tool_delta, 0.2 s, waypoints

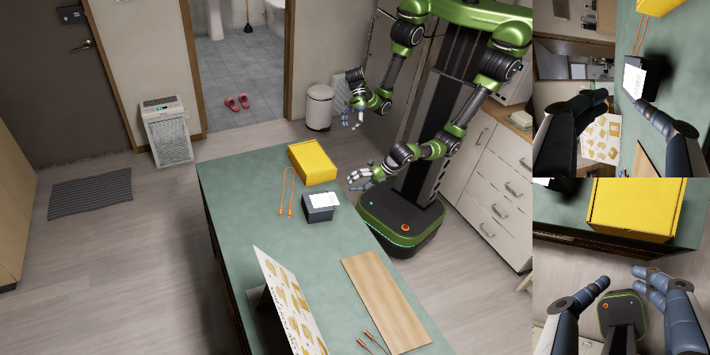R 380 1029 1428, -26 93 -26, -58 6 81, 29, tips 0 -24 146, 12 22 146, -12 23 147. L 340 1082 1082, -93 31 -19, 31 95 6, 36, tips 0 27 145, 12 -26 146, -12 -26 147. Base. Camera 2064, -1 69 72, 100 2 0

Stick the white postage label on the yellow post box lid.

R500500500500500500501t500500500i500500500m500500500 L500519515511501501501t500500500i500499500m500500500 B500500500
